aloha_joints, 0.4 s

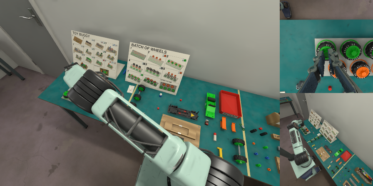R joints -78 70 -21 56 24 57 42, 269 612 65, -1 1 -100, -27 96 1, 12. Torso joints 401. Base. Camera -13 160 766, 53 20 -82, 35 -94 0
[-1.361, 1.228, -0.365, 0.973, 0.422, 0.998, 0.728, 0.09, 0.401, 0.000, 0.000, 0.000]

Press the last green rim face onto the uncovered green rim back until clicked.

[-1.360, 1.238, -0.364, 0.965, 0.421, 0.998, 0.731, 0.05, 0.401, 0.000, 0.000, 0.000]
